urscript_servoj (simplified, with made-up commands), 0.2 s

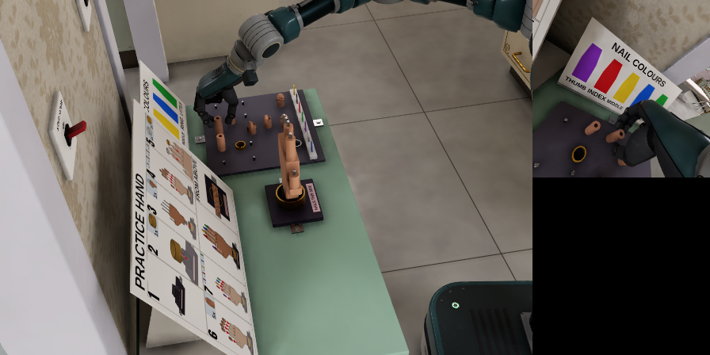R joints 89 39 -96 74 65 -54 45, 715 -186 45, 0 -1 -100, 100 0 0, 23, tips 15 28 124, 24 66 126, 6 66 125, -10 40 66, -22 39 59. Torso joints 598. Base. Camera 527 902 905, 6 -72 -69, -100 -3 -6
servoj([1.5471, 0.6800, -1.6797, 1.2963, 1.1305, -0.9495, 0.7885])
rq_move(195)
set_thumb([0.015, 0.028, 0.124])
set_index([0.024, 0.066, 0.126])
set_middle([0.006, 0.066, 0.125])
set_ring([-0.010, 0.040, 0.066])
set_little([-0.022, 0.039, 0.059])
set_torso([0.598])
set_base([0.000, 0.000, 0.0000])

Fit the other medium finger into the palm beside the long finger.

rq_move(220)
set_thumb([0.015, 0.033, 0.124])
set_index([0.024, 0.060, 0.126])
set_middle([0.007, 0.061, 0.125])
